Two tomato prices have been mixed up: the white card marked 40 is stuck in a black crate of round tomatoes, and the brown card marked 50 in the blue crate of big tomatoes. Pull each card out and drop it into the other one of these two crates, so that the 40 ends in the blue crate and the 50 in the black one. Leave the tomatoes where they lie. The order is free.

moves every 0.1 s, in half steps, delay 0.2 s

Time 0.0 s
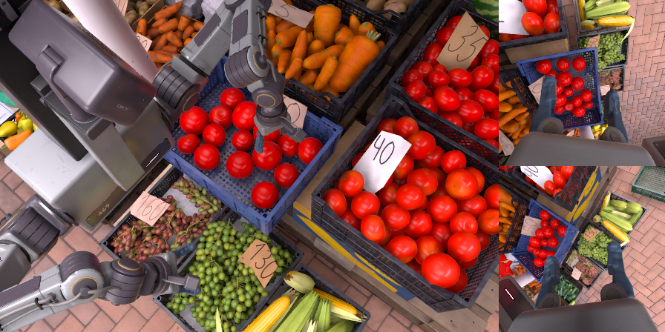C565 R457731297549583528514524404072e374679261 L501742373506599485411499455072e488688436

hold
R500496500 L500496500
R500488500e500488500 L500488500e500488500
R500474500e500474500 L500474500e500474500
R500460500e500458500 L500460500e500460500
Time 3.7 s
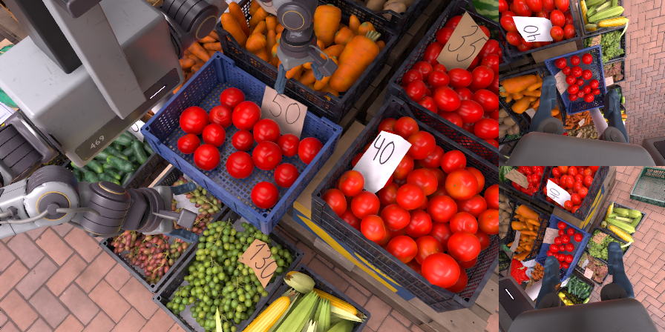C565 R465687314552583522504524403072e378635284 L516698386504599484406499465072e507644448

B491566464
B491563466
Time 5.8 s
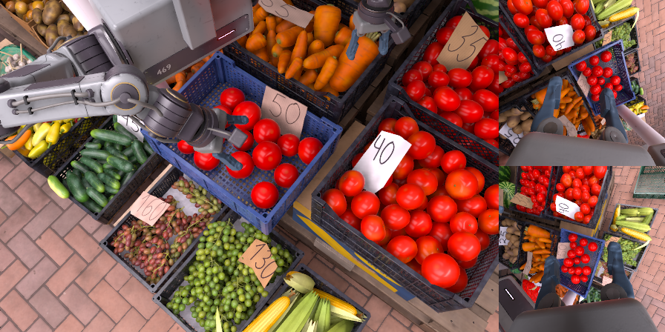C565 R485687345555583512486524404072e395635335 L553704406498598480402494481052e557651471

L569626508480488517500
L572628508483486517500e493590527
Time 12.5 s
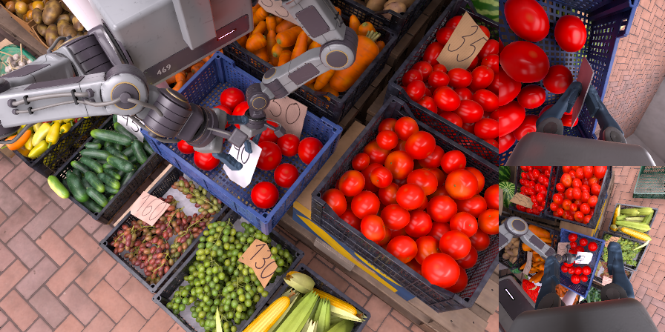C565 R485687345555583512486524404072e395635335 L482810402484588456433458439002e541724428

hold
hold
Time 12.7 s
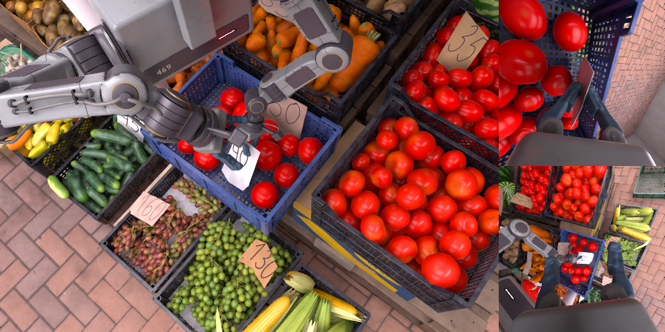C565 R485687345555583512486524404072e395635335 L481813401484588456433458439002e539726427

hold
L500502500500500500532
L500504500
L503496506
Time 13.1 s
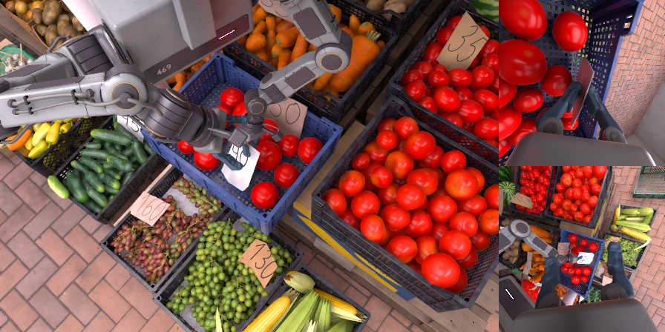C565 R485687345555583512486524404072e395635335 L481813401484588456433458439002e538726427

L505480514
L517458531503498497500
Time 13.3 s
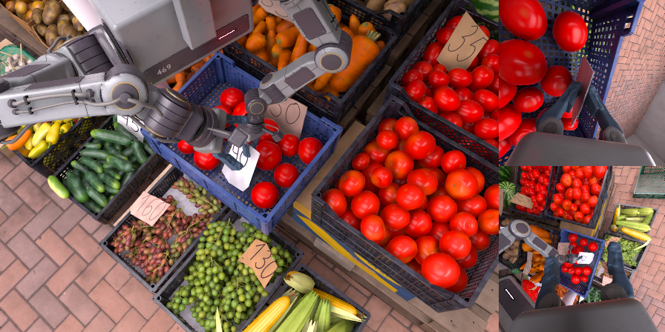C565 R485687345555583512486524404072e395635335 L481813401484588456433458439007e538726427

L530444548506496494500
L551444570511494486500
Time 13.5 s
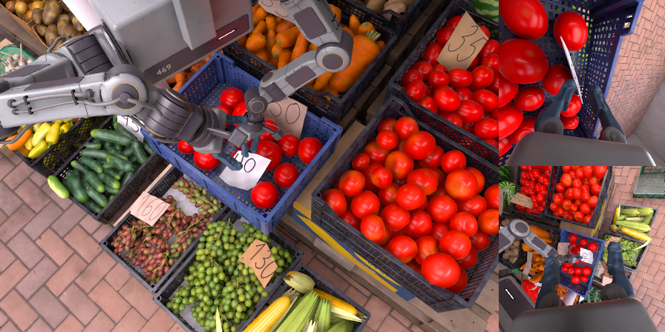C565 R485687345555583512486524404072e395635335 L481812402484588456433458439024e539725428

L570454589517490480500
L585470602522488476500
